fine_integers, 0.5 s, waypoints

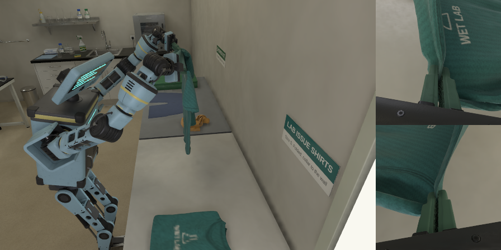R 619 -155 721, 54 75 -39, 1 45 89, 3. L 623 244 724, 54 -76 -37, -7 39 -92, 4. Base. Camera 554 -1188 1042, 6 86 -50, 100 -9 -3
61853,-15486,72136,4153,22498,13709,294,62335,24384,72431,-5057,22366,-14439,397,0,0,0

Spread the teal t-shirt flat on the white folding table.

61937,-15675,69037,4134,22516,13688,406,62374,24653,69374,-5049,22360,-14419,311,-2,-11,-1
